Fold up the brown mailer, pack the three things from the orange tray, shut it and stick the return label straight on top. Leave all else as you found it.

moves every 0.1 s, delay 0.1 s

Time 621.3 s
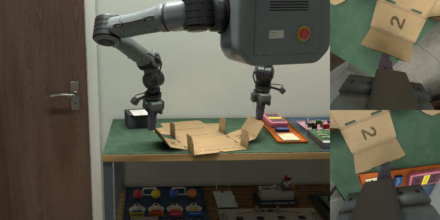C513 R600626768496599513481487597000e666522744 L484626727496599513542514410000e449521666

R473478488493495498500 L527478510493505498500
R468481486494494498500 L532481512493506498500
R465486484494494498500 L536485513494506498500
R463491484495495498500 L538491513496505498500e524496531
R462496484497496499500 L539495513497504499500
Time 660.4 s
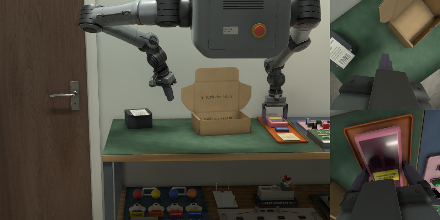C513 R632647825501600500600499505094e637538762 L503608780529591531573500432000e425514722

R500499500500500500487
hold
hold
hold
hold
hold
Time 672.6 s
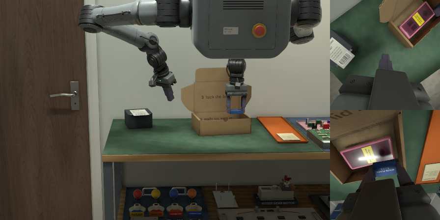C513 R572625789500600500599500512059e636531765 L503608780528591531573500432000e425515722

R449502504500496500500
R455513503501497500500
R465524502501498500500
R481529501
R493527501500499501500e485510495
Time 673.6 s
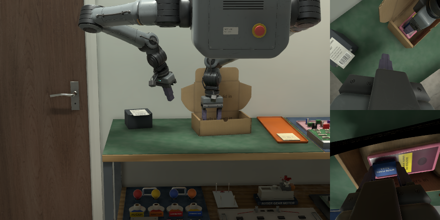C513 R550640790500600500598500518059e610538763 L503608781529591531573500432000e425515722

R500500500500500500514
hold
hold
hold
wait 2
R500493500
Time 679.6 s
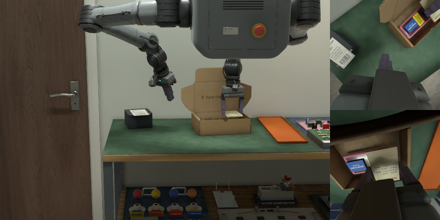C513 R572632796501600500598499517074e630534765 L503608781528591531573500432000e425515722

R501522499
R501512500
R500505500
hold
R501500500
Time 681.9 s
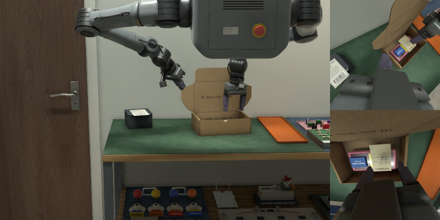C513 R577623795491598517594503534058e649529762 L519593790546565560578503437000e423519716

R511497497512489506460 L523478513514498489500
R512496497512489506460 L522478513514497489500e506512507
R511496497511489506460 L522478512514497489500
R511496498511489506466 L522477512514497489500
R511496497512488506500 L522477512515497489500
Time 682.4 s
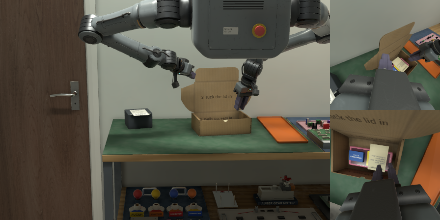C513 R583621793475591534584503554005e669528753 L531581797554537576581502441000e426527720

R510497497512489506500e531498477 L521477512515497489500
R509498498512489506500 L521477512514497489500
R508499498511489507500 L521478513514497489500
R509502497509488509500 L522481514513498490500
R508504497509488510500 L522489519509498493500e526519520
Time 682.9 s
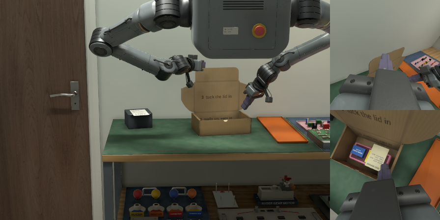C513 R589621792455578544570501571000e684529740 L543569804554505584584501446000e437540728

R506506497509489510500 L524499527504499496500e527511524
R505508498508490508500 L522505527
R504510499507492506500 L516505522
R502511498504495505500 L510506514
R501511498 L503508508
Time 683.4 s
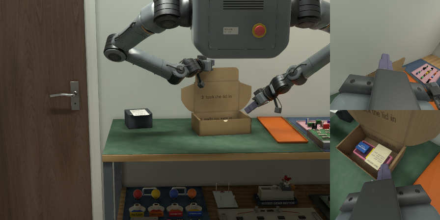C513 R591625790438565544558499582000e688533733 L553570816553500585585500447000e448545737

R500507500 L500508499
L501505490
R500502500 L503504483
L504506479
L504510477e502508495
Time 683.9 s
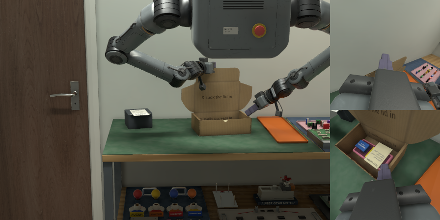C513 R591627790437564544558500582000e687534733 L554572811553500585585500447000e449548735

L505513475e503510495
L505518475e504513493
L505524475499500501500e505516492
L504531479e507517492
L503531485e507516493
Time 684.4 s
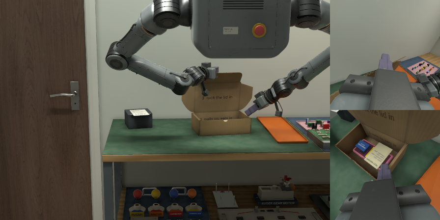C513 R591627790437564544558500582000e687534733 L557580798553500585585500447000e451554732

L501524491e507512495
L501524494
L500522498
L500519501
L499516503
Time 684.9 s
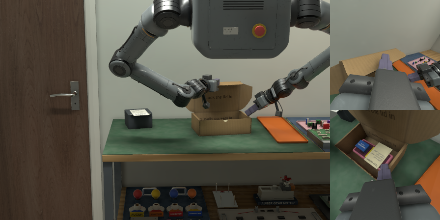C513 R591627790437564544558500582000e687534733 L557591796553499585585500447000e454560729

L499515504
L499514506
L498512507
L498508506
hold
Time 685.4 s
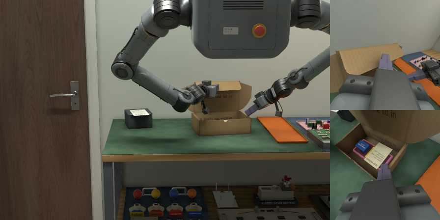C513 R592627790437564544558500582000e687534733 L557597799553499585585500447000e456561729

hold
hold
L501501488e499500499
L502499475
L498498465498499501500
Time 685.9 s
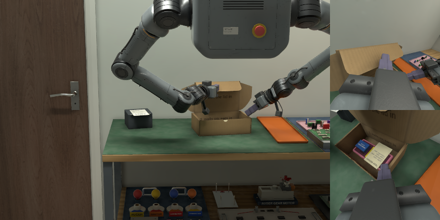C513 R592627790437564544558500582000e687534733 L557596794553499585585500447000e456562728

L489498463496497502530
L471501473492494504500e477493484
R499500500 L456503486488492506500e468481486
R499490500 L448504494487491507500e465475485
R502479501500500500540 L448505496487491506540e467474484
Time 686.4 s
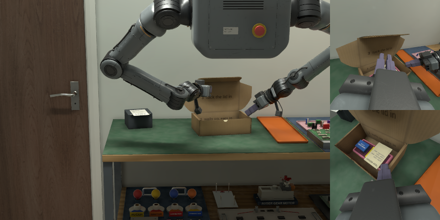C513 R591625790437564544558500582000e688533732 L540597782542519589590499457023e442556719

R516473508501505501540 L450507505489492505535e470472486
R529473515503511503540 L452510514491493504500e474471489
R537476518504514504540 L453511520492493503500e479472491
R540479521504514504540 L453513522492493503500e482473492
R537483528505513504529 L454513522492493503500
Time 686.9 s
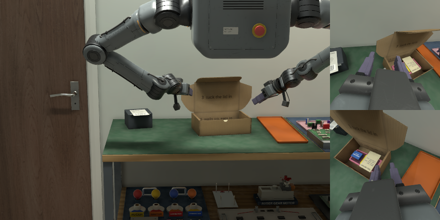C513 R607611798444558559572499569043e696526722 L513602789527537589596500471058e429541713

R533488535505512504500 L457512524492493503500
R527492540505511504500 L470509531494495503500
R522495543506509503500e493504512 L486506537495496502500
R507495543505506502500e488505520 L500502533
R491496539503504502500e484508524 L507500524
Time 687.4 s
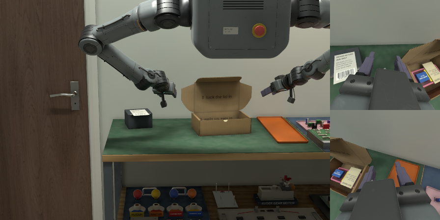C513 R620607820453548574583498555058e694527726 L500606806518547586598501479058e427535716

R483499529501503501500 L506500512
R483499519
R490500509
hold
hold
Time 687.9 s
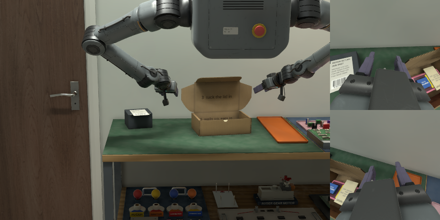C513 R613606830454547575585498553058e689529733 L501606809518547586598501479058e428535718

hold
R494502502494499499500 L505501502496500499500
R488503503489499499500 L508502503493500499500
R489501502492500499500 L508500503
R493502496 L508500498498500500500
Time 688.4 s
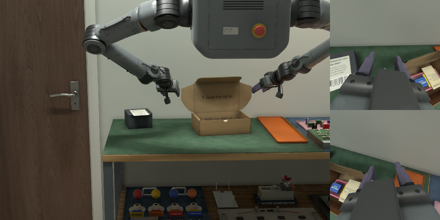C513 R610607831454555570585503553058e687528736 L504607810518552583598499479058e429535720

R496500489 L508501491e502499504
R498499486500499500500 L506500488
R498500483501497500500 L508500486501503500500
R496499482502494501500 L511499485501506500500
R491499481502489502500 L515499487501511499500
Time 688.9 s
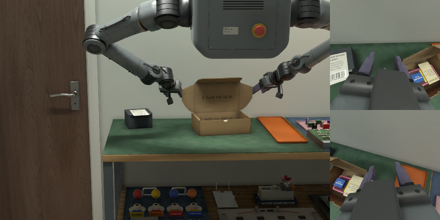C513 R608607823452555568582502557057e690527732 L508607804521553583597500476057e429534719

R486499482502485502500e503497497 L519499489501515499500
R482499484503482502500e499496503 L520499492502517499500
R483499488503481501500 L519499495502518499500
R484500491502481501500 L518500498501519499500
R485500495502482501500 L516500501501519499500
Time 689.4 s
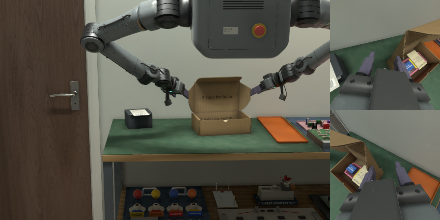C513 R601607815431551552560501580058e690526733 L517607800546550573584500446058e427532718

R484500497501482501500 L515500503501518500500
R484500498500482500500 L514500504500518500500
R485500500500482500500 L514500505499518500500
R486500501500482500500 L513499506500518500500e507493516
R487500502500482500500 L512499506500518500500
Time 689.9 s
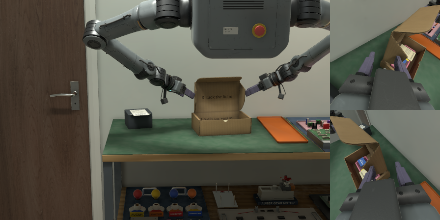C513 R593607814417550525529500596058e682526742 L525607802569550553561500421058e430529724

R488500502500482500500 L510500506500518500500
R489500501500482500500 L510500505500518500500
R489500501500482500500 L510500505500517500500
R490501501500482500500 L508500504500517500500
R492500501500483500500 L507500503500518500500
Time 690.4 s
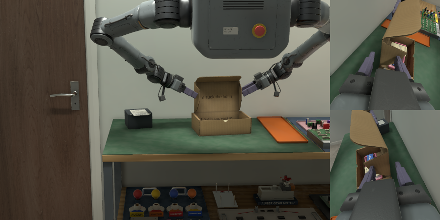C513 R587607815413549495494500600058e668525754 L530607805583550526530500405058e436527734

R493500501500483499500 L506500503500517500500
R494500500501485499489 L506501501500514500483
R497501495504491500500 L504501494503508501500
R501503489508498501500 L503502487508503502500e495495497
R503504486512500502500 L502504484512500502500
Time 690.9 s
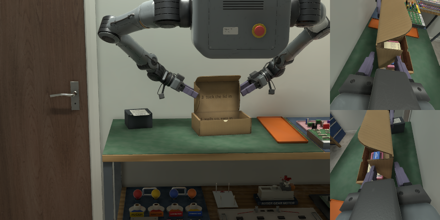C513 R585607813416550480473494596047e661523759 L532607803586551511509506401058e441525740

R503504487516500503500 L503504486515499502500
R502504488517501503500e522495488 L503505486516500503500
R502505487516501503500 L503506486517500503500
R502506488516500504500 L503508487517500503500
R502508487517500504500 L503510487516500503500
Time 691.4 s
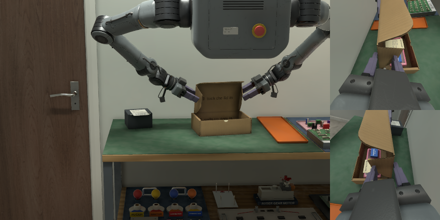C513 R587609806413549495475463589047e672522752 L534609796583549527508537408042e435527733

R502508488517500503500 L503510487516500503500
R502509488516500503500e514511485 L503511487517500503500
R501510489516500503500 L503512488517500503500
R501511490517501503500 L502513489516500504500
R501510491517501503500 L502513491516500504500e503512498
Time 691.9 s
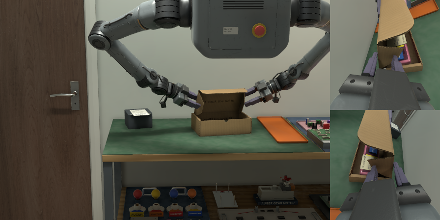C513 R588615800410543511478435573047e679527745 L535615790580543542505565424042e434532728

R501511492516500503500 L502514491516500503500
R501512492516500503500 L502514491517500503500
R501511493516500503500 L501515492516500503500
R501507496510500502500 L501513494513500503500
L501511496510500502500
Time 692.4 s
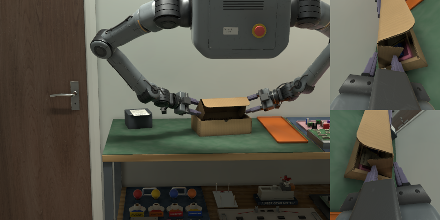C513 R589620796408534521481417552047e680534741 L536621786578533553501585447042e437541727

L501507498506500501500
L500505498
hold
hold
R505499501499500500506
R511499501497501500500
